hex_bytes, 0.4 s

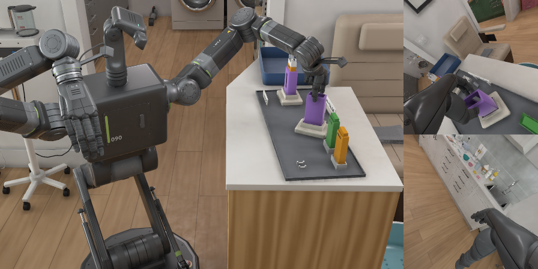R -271 556 899, 0 100 0, 44 0 -90, 96, tips 15 -12 123, 21 106 124, 4 106 125, -13 107 122, -28 104 102. L 379 714 1409, 1 100 0, -47 0 -88, 30, tips 15 -24 124, 23 -69 125, 6 -69 125, -10 -42 56, -22 -42 51. Base. Camera 862, -1 52 85, 100 3 0

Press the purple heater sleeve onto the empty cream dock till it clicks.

8008008008008008000008008008008008008008008008008008008008008008007FB8008B7800800800D868007B57CF7FC8217F27FD8187E8800800800800800800800800800
